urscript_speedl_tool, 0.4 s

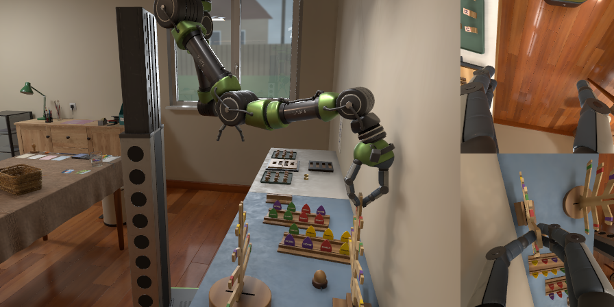R 315 311 785, -23 96 -13, -94 -19 28, 0, tips 0 -9 144, 12 7 146, -12 8 146. L 1 409 2016, 0 100 0, -100 0 3, 126, tips 0 75 145, 12 -74 147, -12 -74 147. Base. Camera 1404, 0 24 97, 100 0 0

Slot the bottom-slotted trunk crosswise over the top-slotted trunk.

speedl(in_tool([-0.202, 0.066, -0.081, 0.07, 0.07, -0.33]), a=5) # right
rq_move(255) # right
set_thumb([0.000, 0.000, 0.000]) # right
set_index([0.000, 0.000, 0.000]) # right
set_middle([0.000, 0.000, 0.000]) # right
speedl(in_tool([0.000, 0.000, 0.000, 0.00, 0.00, 0.00]), a=5) # left
rq_move(0) # left
set_thumb([0.000, 0.000, 0.000]) # left
set_index([0.000, 0.000, 0.000]) # left
set_middle([0.000, 0.000, 0.000]) # left
set_base([0.000, 0.000, 0.000])
